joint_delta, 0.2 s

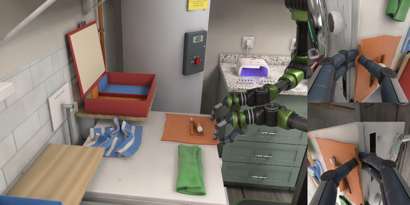R joints -45 -29 113 -82 -45 -91, 408 -87 13, 64 0 -77, -77 0 -64, 0, tips 0 -7 146, 12 8 147, -12 8 148. L joints -46 -29 112 -81 -45 -92, 408 84 13, 64 0 -77, 77 -1 64, 0, tips 0 6 145, 12 -12 147, -12 -11 147. Torso joints 670. Base. Camera 557 1081 628, 11 -90 -42, -99 -13 1

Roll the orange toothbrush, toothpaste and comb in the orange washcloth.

R505501527559494435500t500507497i500493498m500493497 L511499529562504438500t500495497i500506498m500506498 B500500500
